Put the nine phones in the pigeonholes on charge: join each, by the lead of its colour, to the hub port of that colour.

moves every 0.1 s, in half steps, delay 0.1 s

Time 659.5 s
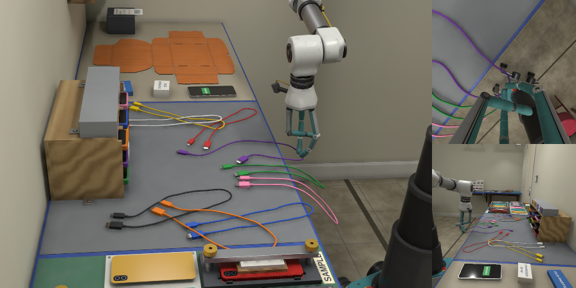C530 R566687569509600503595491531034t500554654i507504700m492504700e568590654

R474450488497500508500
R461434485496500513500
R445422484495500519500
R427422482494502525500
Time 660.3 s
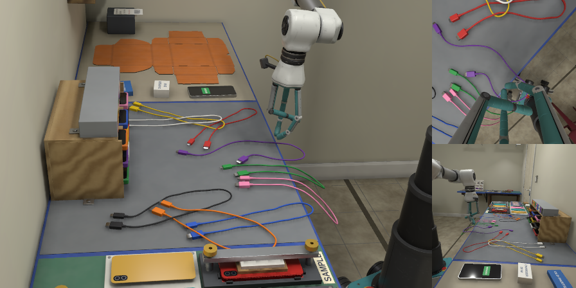C530 R544671564487599496595514529034t500554654i507504700m492504700e566584655

R392480479488502540500
R404482482489502536500
R423486483490502530500
R439488487491502524500
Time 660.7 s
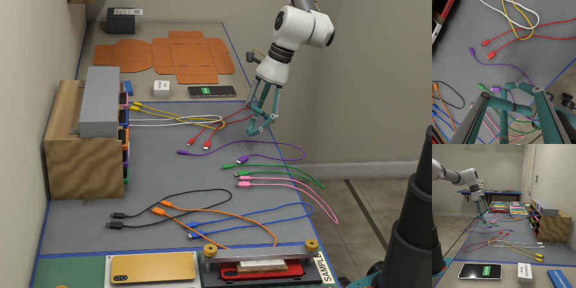C530 R527668561468594491590533527034t500554654i507504700m492504700e566584655

R456490490495502519500
R469492492496500513500
R481494495497500508500
R490496497
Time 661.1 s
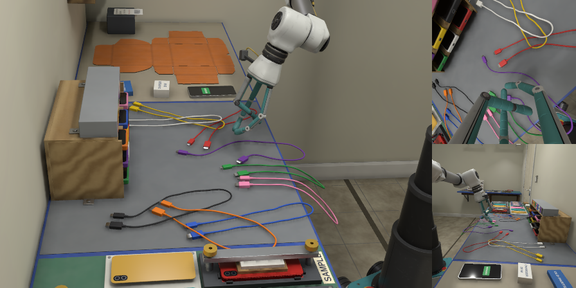C530 R520667559461591488588541525034t500554654i507504700m492504700e566585655

hold
R500498500500500502500
hold
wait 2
Ri508504500m492505500
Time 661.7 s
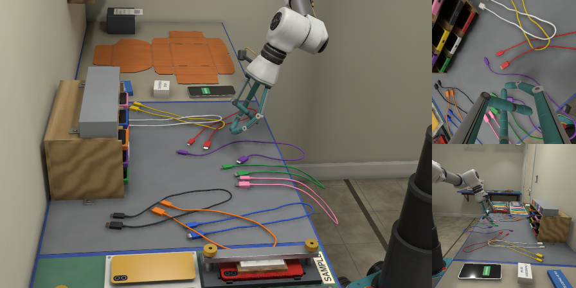C530 R519667559460591488587542525034t500554654i507504700m492504700e566585655

hold
hold
hold
hold
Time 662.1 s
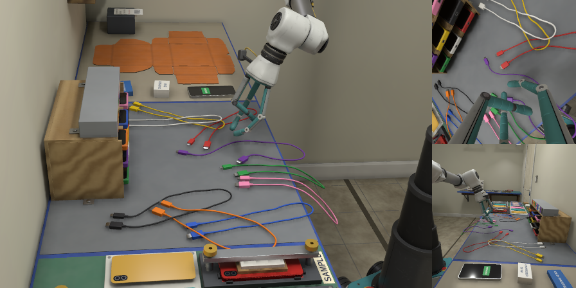C530 R519667559460591488587542525046t500554654i515508700m484509700e566585655

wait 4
R507500491498500502500
R512502482497498507500
R518508471496496511500
R521510463496494515500
R524514454494492517500
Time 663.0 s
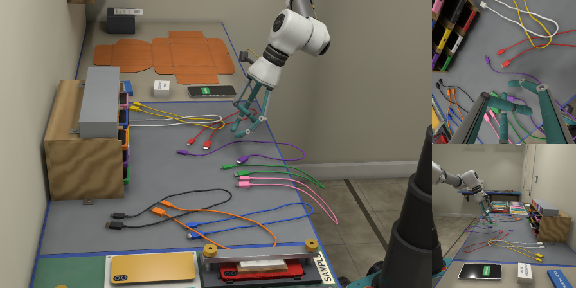C530 R520667557458590487586544525046t500554654i515508700m484509700e566586654

R525514452495492519500
R524514456494492517500
R521512463494494515500
R516508471496496511500
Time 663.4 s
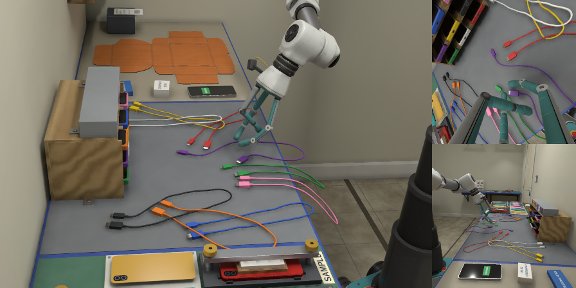C530 R523670550450585483580553528046t500554654i515508700m484509700e568594650

R513506478497498508500
hold
R507500491499498504500
hold
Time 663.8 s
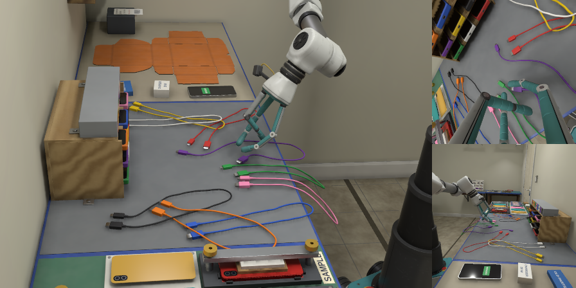C530 R524671546447582481577557528046t500554654i515508700m484509700e569597649

hold
hold
R502498498
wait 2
R493504491
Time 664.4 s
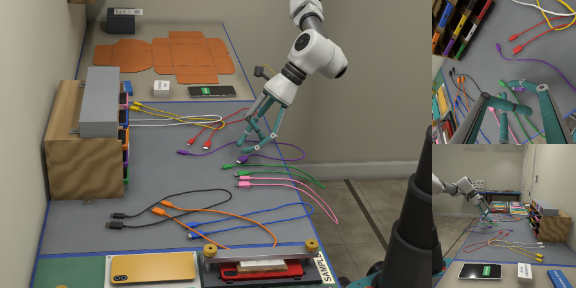C530 R524671546446582480577558528046t500554654i515508700m484509700e569597649

R484512484
R472522472500498500500
R465530465
R467536466500496500500
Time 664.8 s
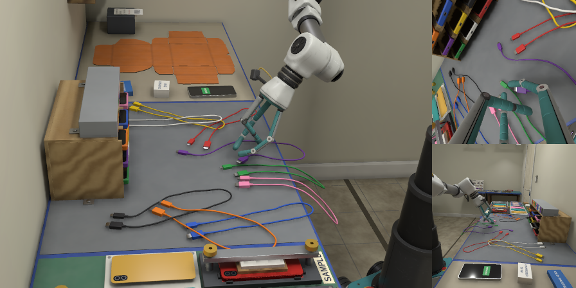C530 R520674543446582480577557529046t500554654i515508700m484509700e568599646

R474538474
R486534484
R495530493
R499526496
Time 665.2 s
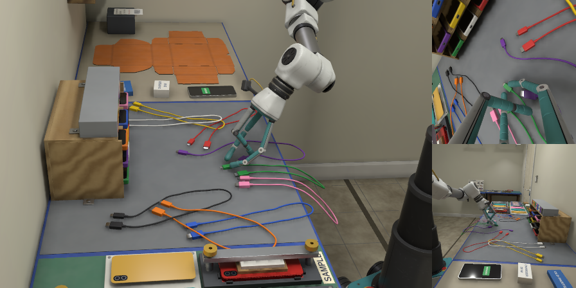C530 R517679540447582479576557530046t500554654i515508700m484509700e568602642

R502520498
R502514500
R502510500i500501500
R502510500i500503501
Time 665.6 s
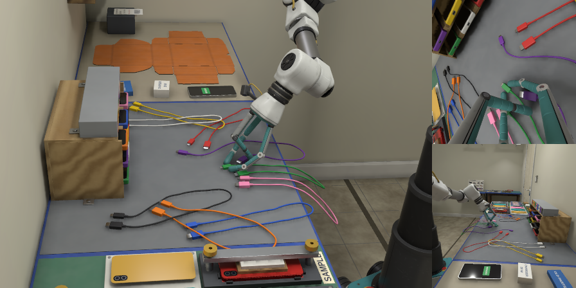C530 R517681540446582479576558530045t500554654i515507699m485507699e568602642

Ri500505501m499504501
Ri500507502m498506502
R500508500i500510502m498508503
Ri499512502m497510503
hold
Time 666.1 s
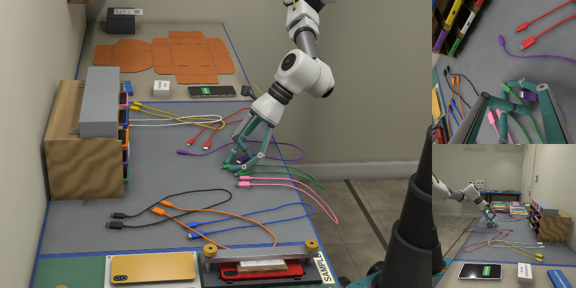C530 R517681539446581479576558530045t500554654i516508699m485508699e568603642

Ri487494499m512493499
Ri478488491m522487491
Ri481490491m520489491
Ri486499494m516498493
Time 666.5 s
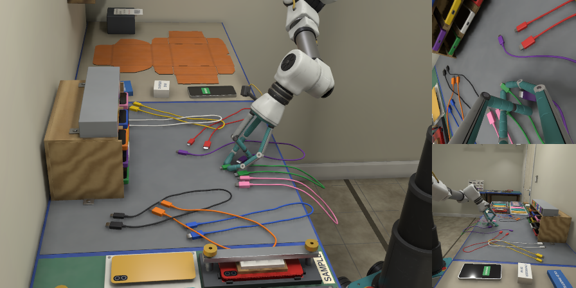C530 R517683540447582479576557530036t500554654i510501698m490500698e568603642

Ri485501495
hold
Ri485500496m516501495
hold
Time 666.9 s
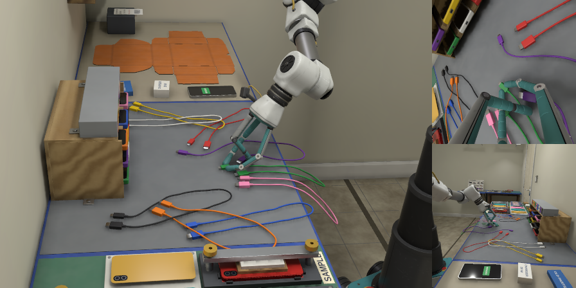C530 R516683540446582479576558530036t500554654i510501697m490500697e568603642

hold
hold
R504490499
R504482499
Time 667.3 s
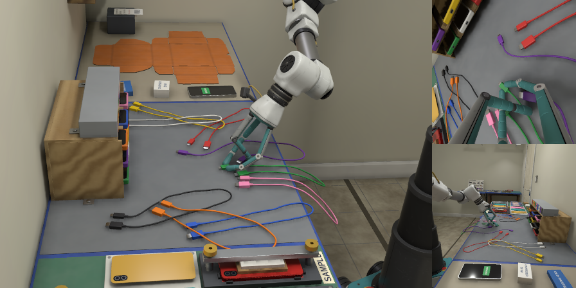C530 R517683540446582479576558530036t500554654i511501697m490501697e568603642

R504466499
R500452498
R485438492500502500500
R463432483500506498500
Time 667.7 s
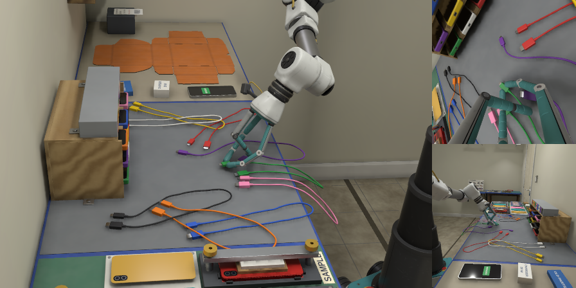C530 R517679540446582479576558530037t500554654i511502698m490502697e568602642

R431436468500512498500
R404446453499516496500
R386464440499518496500
R380476429499520496500
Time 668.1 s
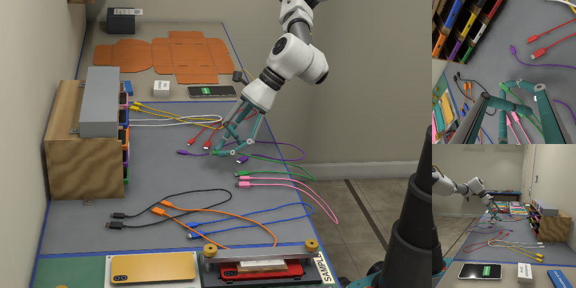C530 R508670536446582481578557526037t500554654i511502698m490502697e563600638

R381490420499520496500
R385504416498520498500
R392524427498518498500
R403542443498514498500
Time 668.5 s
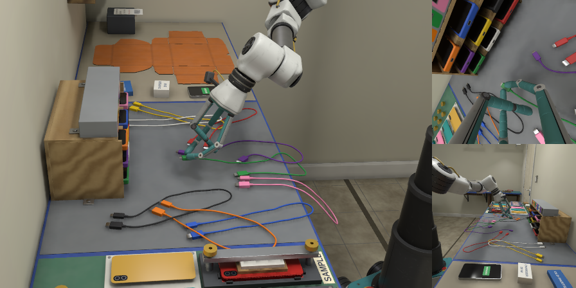C530 R490669526447584486582555518035t500554654i510502698m492503697e556602622

R420540465
R436528479
R452514489
R465506493500502502500
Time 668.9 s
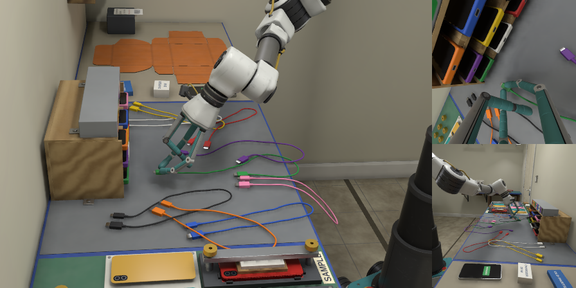C530 R475675519447584489583554512035t500554654i510502698m492503697e553603608

R477502495
R485500496
hold
R496498499
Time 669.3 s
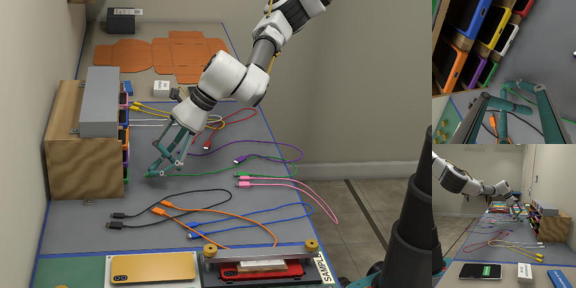C530 R471676518447584490583554512035t500554654i510502698m492503697e553603606

hold
hold
hold
hold
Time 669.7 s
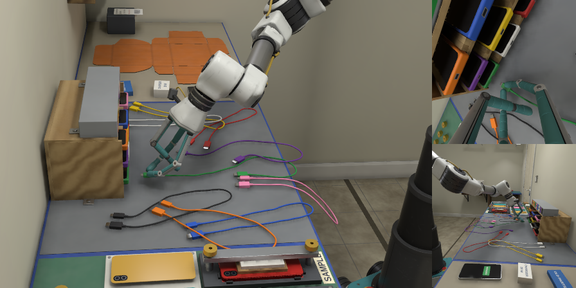C530 R470676518447584490583554512035t500554654i510502698m492503697e553603605

hold
hold
R502496500
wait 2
R500494500490502501500
R496492499484502504500
R492494499484502504500
R490496497
R487496496
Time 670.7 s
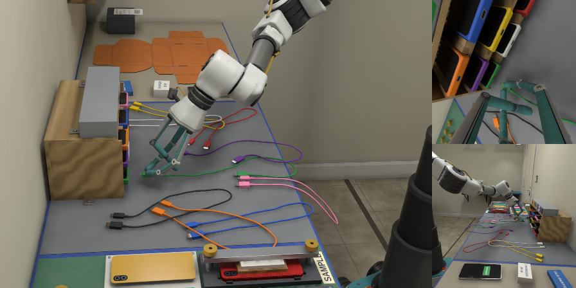C530 R469675518445583486582556508035t500554654i510502698m492503697e553604608

R485496496
R485496496
R488496498
R488496498
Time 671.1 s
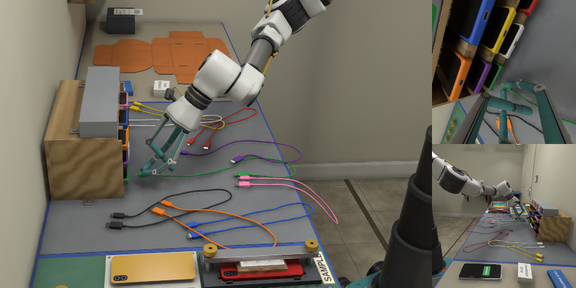C530 R467675518445582484582557507035t500554654i510502698m492503697e553603607

R490496497
R490498497
R492498497
hold
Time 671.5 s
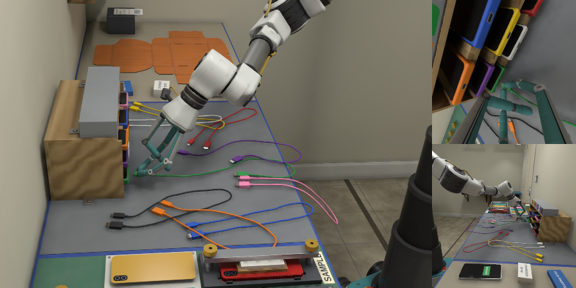C530 R465675517445582484582557507035t500554654i510502698m492503697e553603606

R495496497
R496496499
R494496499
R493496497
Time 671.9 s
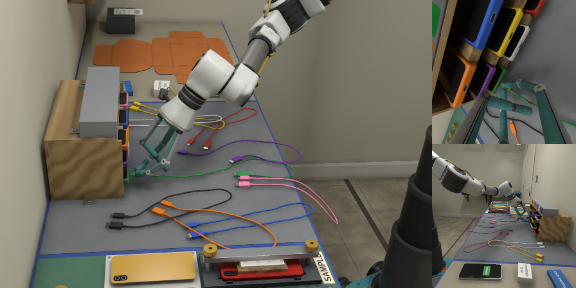C530 R464675517445582484582557507035t500554654i510503698m492503697e552603605

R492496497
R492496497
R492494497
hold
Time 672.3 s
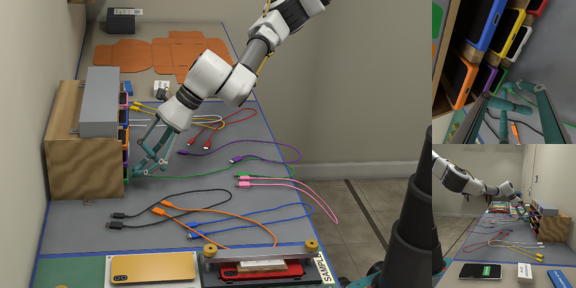C530 R462675517445582484582557507035t500554654i510503698m492504697e552602604

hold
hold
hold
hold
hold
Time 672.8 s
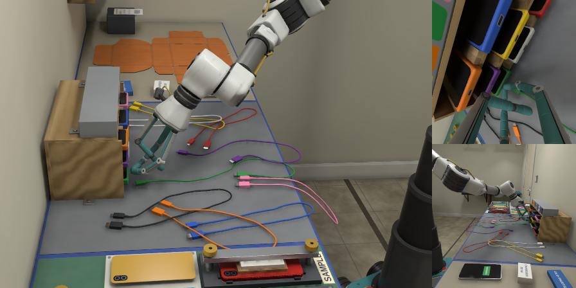C530 R461675517445582484582557507029t500554654i505502696m496503696e552602604

Ri510507503m488506504
hold
hold
hold
hold
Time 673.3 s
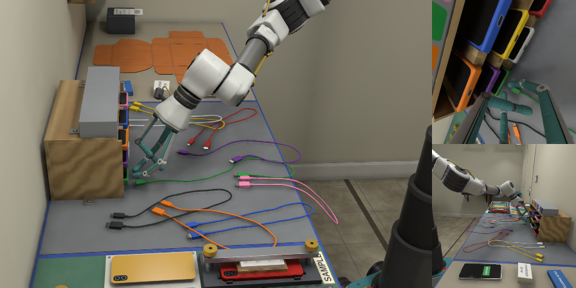C530 R461675517445582484582557507046t500554654i515509699m485509700e552602604

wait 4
R508494503502496502500
R517492508502492502500
R528490514507484503500
R537488521508478503500
R542486524508474503500
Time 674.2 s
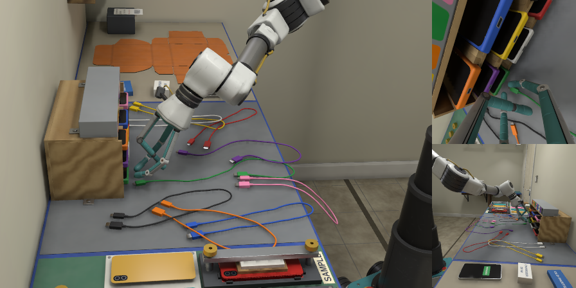C530 R463674518445582483581557510046t500554654i515509699m485509700e552602606

R544484526508472503500
R540484522508474503500
R535486519508478503500
R528490514506484501500
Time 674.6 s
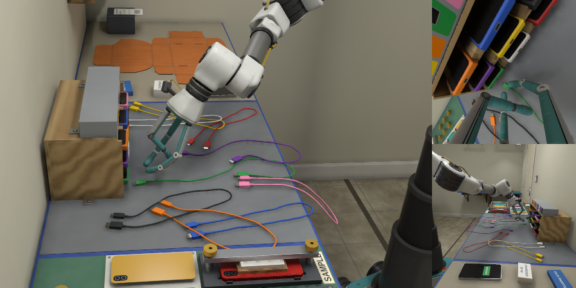C530 R469672521446582479578558525046t500554654i515509699m485509700e552599616

R522492511504488501500
hold
R509496505
R506496501502498500500
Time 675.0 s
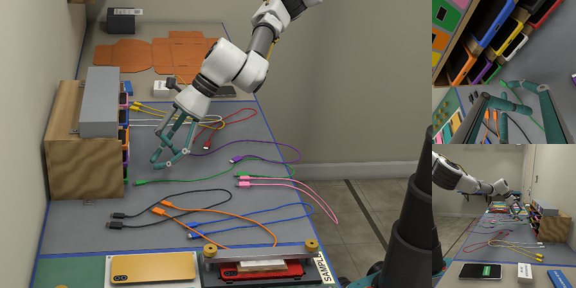C530 R472671523447582478575558531046t500554654i515509699m485509700e553598619

hold
hold
hold
R495504491
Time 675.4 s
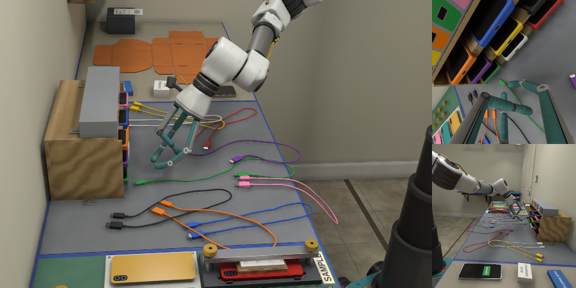C530 R472671523447582478575557532046t500554654i515509699m485509700e552598619

R484514484
R472524474500498500500
R465532467
R467534470
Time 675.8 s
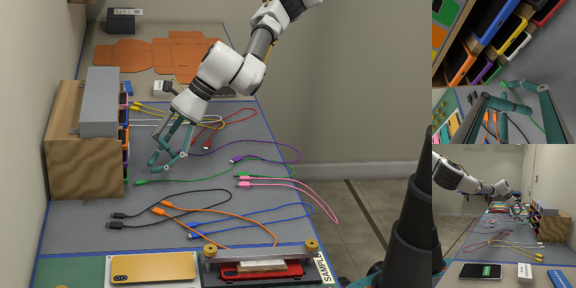C530 R470674521447582478575557532046t500554654i515509699m485509700e552599616

R476536477
R488534486
R495530493
R499524496
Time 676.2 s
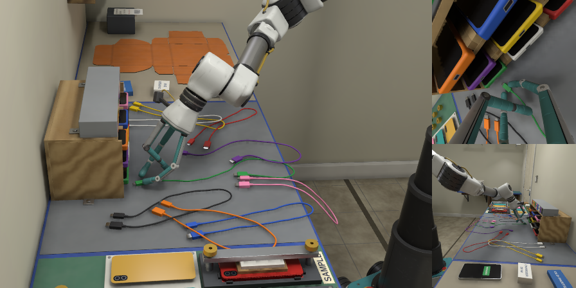C530 R466679517448582477575557533046t500554654i515509699m485509700e552600610

R502520500
R502514500
R502514500i501501502m499502501
Ri502503503m499505502
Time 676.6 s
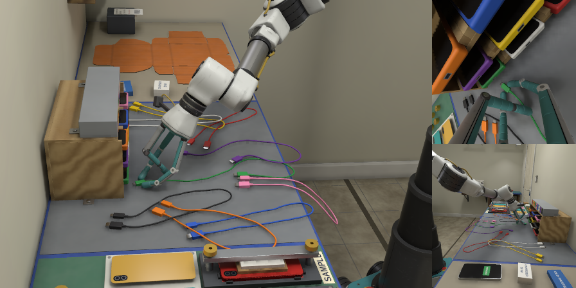C530 R466682517447582477575557533044t500554654i515507698m485506699e552602608

R500512500i503505503m498507502
R500512500500500500500i504508504m498510503
Ri504511504m497512503
Ri505512504m496513504
